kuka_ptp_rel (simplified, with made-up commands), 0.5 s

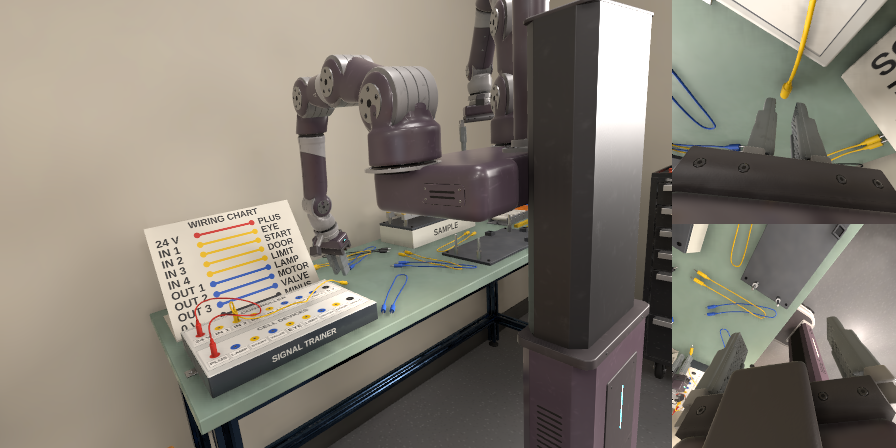R joints 41 4 22 112 0 42 3, 301 -401 1182, 0 0 -100, -71 -71 0, 94. L joints -7 67 12 94 -85 -17 22, 460 75 878, 11 -31 -95, 94 34 0, 21. Torso joints 873. Base. Camera -383 631 1240, 81 -54 -22, -57 -81 -12

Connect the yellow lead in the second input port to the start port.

R: PTP_REL {A1 0.06, A2 -0.06, A3 0.01, A4 0.06, A5 0.02, A6 -0.03, A7 -0.07}
L: PTP_REL {A1 0.00, A2 3.68, A3 0.25, A4 -3.57, A5 0.40, A6 -0.09, A7 -0.94}
